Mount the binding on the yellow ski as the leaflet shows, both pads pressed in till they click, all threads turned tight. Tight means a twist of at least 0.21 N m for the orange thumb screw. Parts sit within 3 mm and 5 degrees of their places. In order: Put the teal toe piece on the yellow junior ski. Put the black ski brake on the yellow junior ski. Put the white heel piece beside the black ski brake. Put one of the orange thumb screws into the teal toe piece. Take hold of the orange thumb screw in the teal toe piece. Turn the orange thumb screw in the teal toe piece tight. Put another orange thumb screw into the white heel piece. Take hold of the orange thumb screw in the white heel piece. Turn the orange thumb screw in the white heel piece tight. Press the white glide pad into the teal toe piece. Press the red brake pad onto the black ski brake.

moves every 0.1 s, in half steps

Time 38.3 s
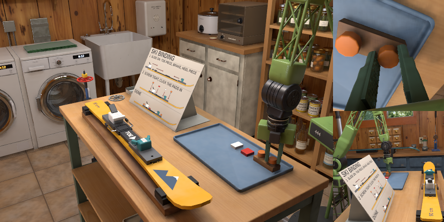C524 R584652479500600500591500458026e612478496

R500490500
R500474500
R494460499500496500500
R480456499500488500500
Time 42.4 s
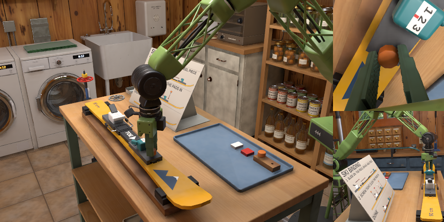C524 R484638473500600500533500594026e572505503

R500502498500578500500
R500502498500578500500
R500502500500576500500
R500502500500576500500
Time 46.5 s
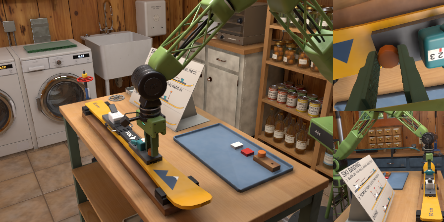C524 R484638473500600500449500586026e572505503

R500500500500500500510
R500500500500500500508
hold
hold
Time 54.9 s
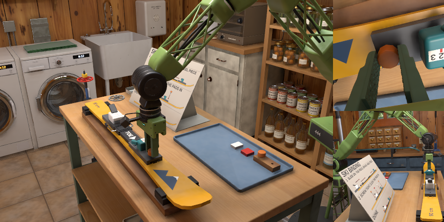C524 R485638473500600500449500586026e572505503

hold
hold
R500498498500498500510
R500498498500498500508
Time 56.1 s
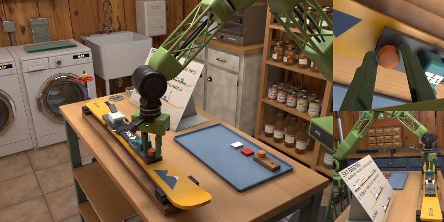C524 R485638473500600500406500534034e572505502

R500500500500422500500
R500500500500422500500
R500500500500422500500
R500500500500422500500
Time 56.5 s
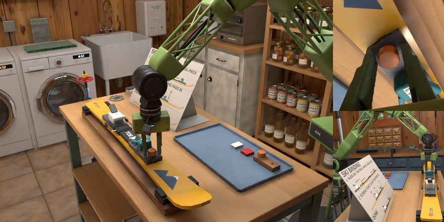C524 R484638473500600500403500475034e572505502

R500500500500422498500
R500500500500422498500
R500500500500422500500
R500500500500422500500
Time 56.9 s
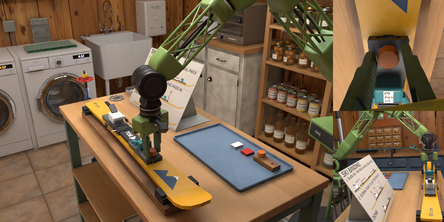C524 R485638473500600500434500425034e572505503

R500500500500422500500
R500502500500424500500
R500500500500424500500
R500500500500422500500
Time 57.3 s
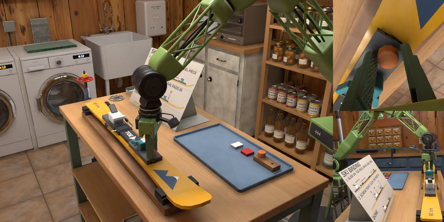C524 R484638473500600500487500401034e572505503

R500500500500422500500
R500498500500422500500
R500500500500422500500
R500500500500422500500
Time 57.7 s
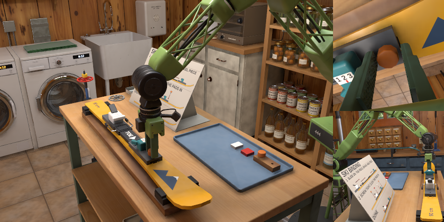C524 R485638473500600500545500411034e572505503

R500500500500422500500
R500500500500422500500
R500500500500422500500
R500500500500422500500
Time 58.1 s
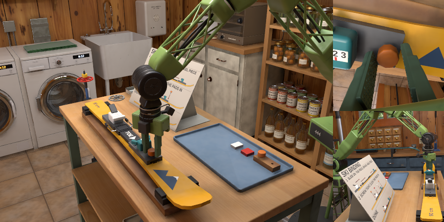C524 R485638473500600500584500445034e572505503

R500500500500424500500
R500500500500424500500
R500500500500422500500
R500500500500422500500
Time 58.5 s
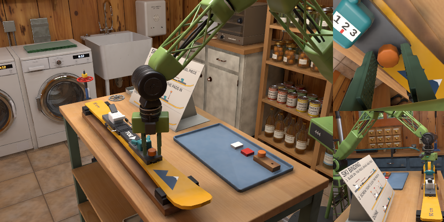C524 R485638473500600500600500501034e572505503

R500500500500422500500
R500500500500422500500
R500500500500422500500
R500500500500422500500
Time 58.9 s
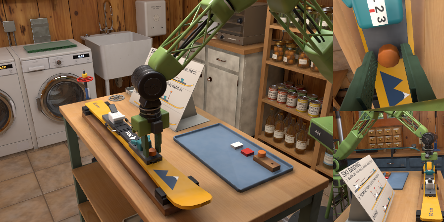C524 R485638473500600500577500563034e572505503

R500500500500440500500
R500500500500472500500
hold
hold
R500500500500500500484
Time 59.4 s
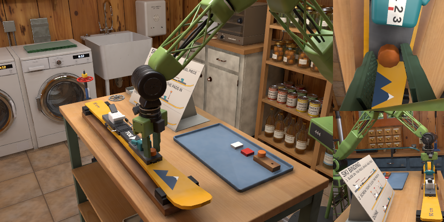C524 R485638473500600500563500578034e572505503

hold
hold
hold
hold
R498500500
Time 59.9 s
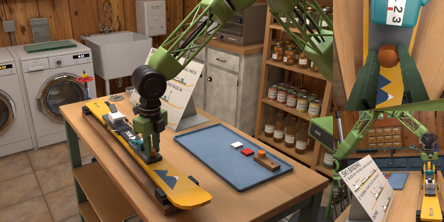C524 R485638473500600500563500578026e572505503

R498500500500506502500
R498500500500534502500
R500500500500564500490
R500500500500576500500
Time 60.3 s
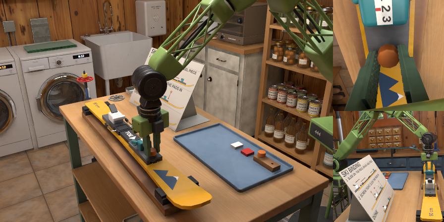C524 R485638473500600500580500559026e572505503

R500500500500578500500
R500500500500578500500
R500500500500578500500
R500500500500578500500
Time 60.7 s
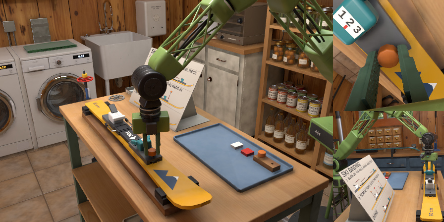C524 R484638473500600500600500504026e572505503

R500500500500578500500
R500500500500578500500
R500500500500578500500
R500500500500578500500
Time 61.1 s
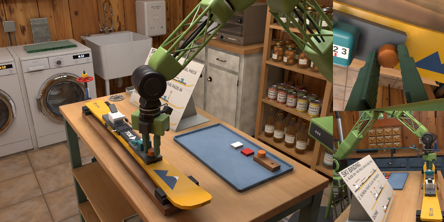C524 R484638473500600500585500447026e572505503

R500500500500578500500
R500500500500578500500
R500500500500578500500
R500500500500578500500
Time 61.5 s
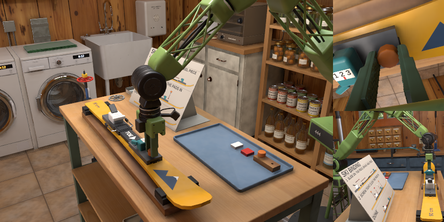C524 R484638473500600500540500409026e572505503

R502500500500578500500
R502500500500578500500
R502500500500576500500
R502500500500576500500
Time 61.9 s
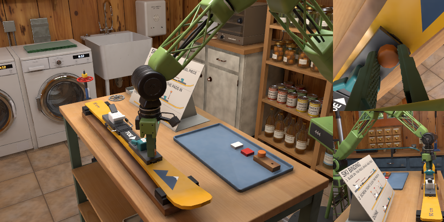C524 R484638473500600500483500402026e572505503

R502500500500578500500
R502500500500578500500
R502500498500578500500
R502500498500578500500
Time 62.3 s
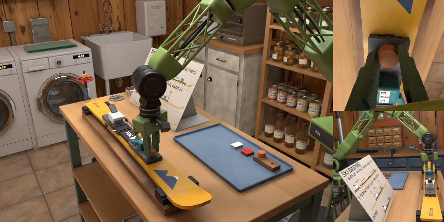C524 R484638473500600500436500423026e572505503

R500500498500578500500
R500500498500578500500
R500500498500578500500
R500500498500578500500
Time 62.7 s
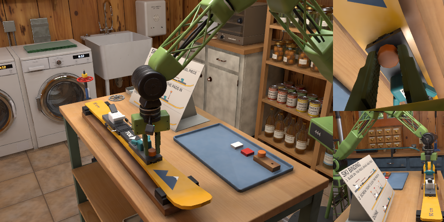C524 R484638473500600500402500480026e572505503

R500500498500578500500
R500500498500578500500
R500500498500578500500
R500500498500578500500
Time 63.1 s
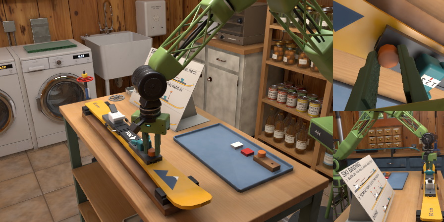C524 R485638473500600500405500531026e572505503

R500500498500578500500
R500500498500578500500
R500500498500572500500
R500500498500544500500
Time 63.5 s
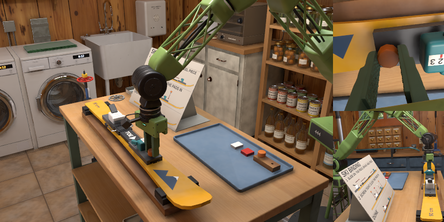C524 R485638473500600500439500579026e572505503

R498500498500516500500
hold
hold
R498500498500498500510
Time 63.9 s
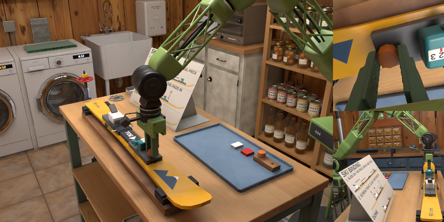C524 R485638473500600500450500587026e572505503

R498500498500498500508
hold
hold
R500500500500494502500
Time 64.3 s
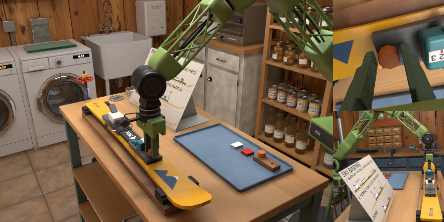C524 R484638473500600500449500586034e572505503

R500500500500468502500
R502500500500438500500
R500500500500424498500
R500500500500422500500
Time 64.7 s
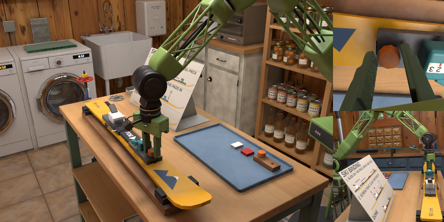C524 R484638473500600500420500560034e572505503

R500500500500422500500
R500498500500422500500
R500500500500422500500
R500500500500422500500
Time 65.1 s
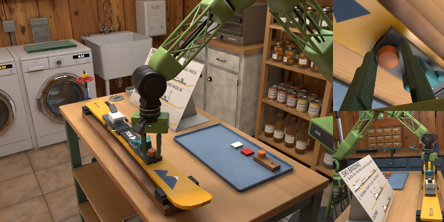C524 R484638473500600500400500505034e572505503

R500500500500422500500
R500500500500422500500
R500500500500424500500
R500500500500424500500
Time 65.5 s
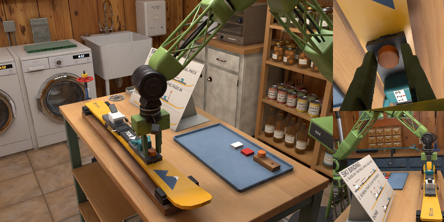C524 R484638473500600500414500448034e572505503

R500500500500422500500
R500500500500422500500
R500500500500422500500
R500500500500422500500
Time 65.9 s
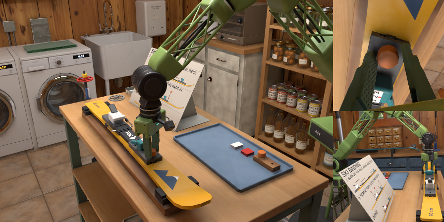C524 R484638473500600500458500409034e572505503

R500500500500422500500
R500502500500422500500
R500500500500422500500
R500498500500424500500
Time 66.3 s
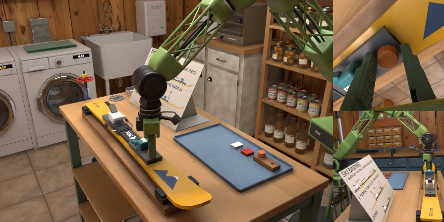C524 R484638473500600500517500401034e572505503

R500500500500424500500
R500502500500422500500
R500500500500422500500
R500500500500422500500
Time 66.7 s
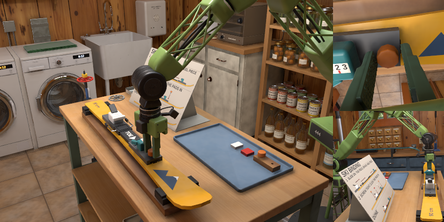C524 R484638473500600500569500427034e572505503

R500500502500422500500
R500500500500422500500
R500500500500422500500
R500500500500422500500
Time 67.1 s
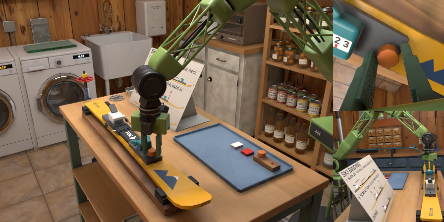C524 R484638473500600500598500479034e572505503

R500500500500422500500
R500500500500424502500
R500500500500424502500
R500500500500422500500
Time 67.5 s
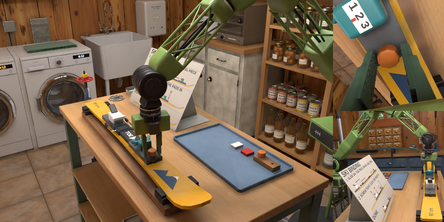C524 R485638473500600500593500537034e572505503

R500500500500422500500
R500500500500428500500
R500500500500456500500
R500500500500484500500
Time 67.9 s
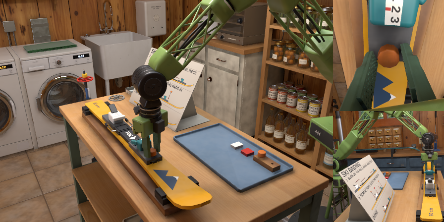C524 R484638473500600500565500576034e572505503

hold
hold
R500500500500502500484
R500500500
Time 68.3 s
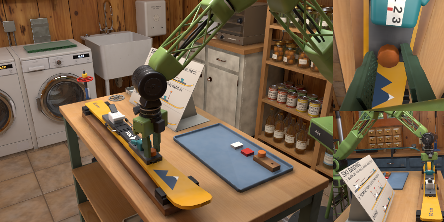C524 R485638473500600500564500577034e572505503

hold
hold
R500500500500504500500
R500500500500532500500
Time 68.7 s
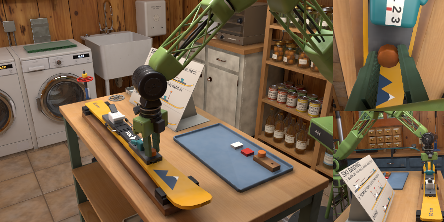C524 R485638473500600500564500576026e572505503

R500500500500562500500
R500500500500576500500
R500500500500578500500
R500500500500578500500
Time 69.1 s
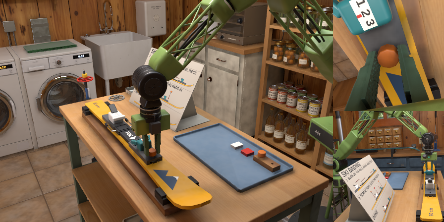C524 R485638473500600500592500540026e572505503

R500500500500578500500
R500502500500578500500
R500502500500578500500
R500502500500578500500
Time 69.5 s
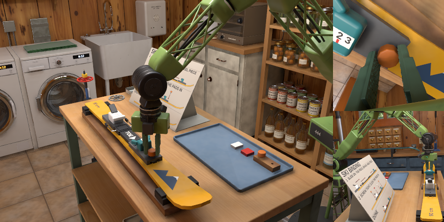C524 R484638473500600500597500474026e572505503

R500502500500578500500
R500502500500578500500
R500502500500578500500
R500502500500578500500
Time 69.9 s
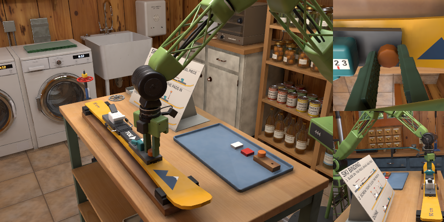C524 R484638473500600500565500424026e572505503

R500502500500578500500
R500502500500578500500
R500502500500578500500
R500502500500576500500
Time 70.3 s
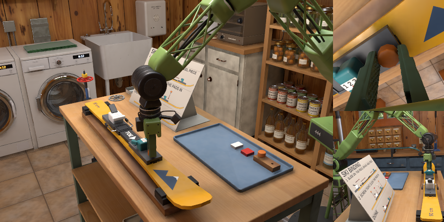C524 R484638473500600500511500401026e572505503

R500500500500576500500
R502500500500578500500
R502500498500578500500
R500500498500578500500
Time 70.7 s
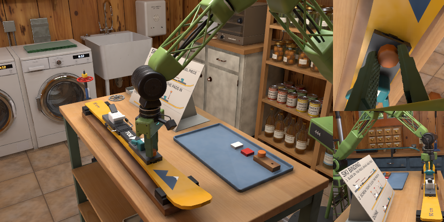C524 R484638473500600500454500411026e572505503

R500500500500578500500
R500500500500578500500
R500500498500578500500
R500500498500578500500
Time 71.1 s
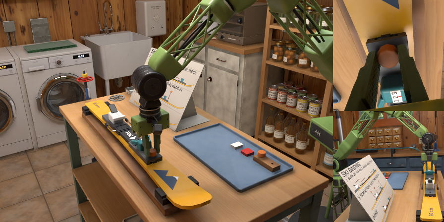C524 R484638473500600500412500452026e572505503

R500500498500578500500
R500500498500578500500
R500500498500578500500
R500500498500578500500
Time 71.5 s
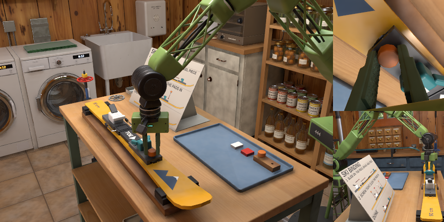C524 R484638473500600500400500510026e572505503

R500500498500578500500
R500500498500578500500
R500500498500578500500
R500500498500578502500
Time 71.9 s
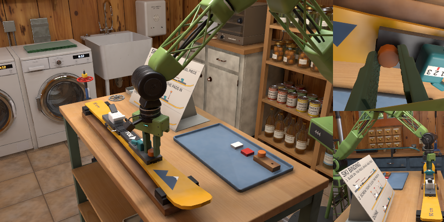C524 R485638473500600500423500564026e572505503

R500500498500572502500
R500500498500544500500
hold
R500500498500502500500
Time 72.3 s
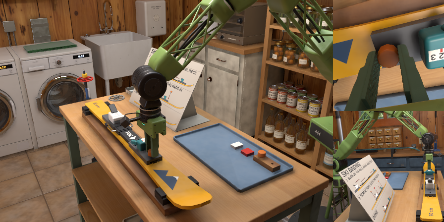C524 R485638473500600500450500586026e572505503

hold
R500500498500500500510
R500500498500498500508
hold
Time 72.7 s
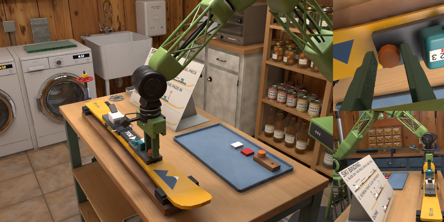C524 R485638473500600500450500586034e572505502

hold
R498500500500494500500
R498500500500468500500
R500500502500438500500
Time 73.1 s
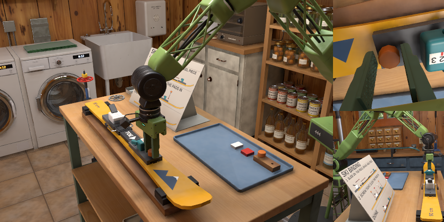C524 R484638473500600500441500581034e572505503

R502500502500424500500
R500500500500422500500
R500500498500422500500
R500500500500422500500
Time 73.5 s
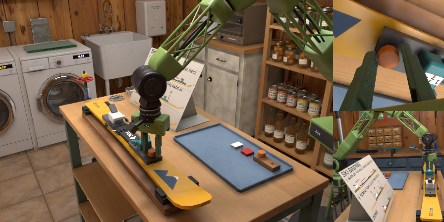C524 R484638473500600500409500541034e572505502

R500500500500422500500
R500500500500422500500
R500500500500422500500
R500500500500422500500
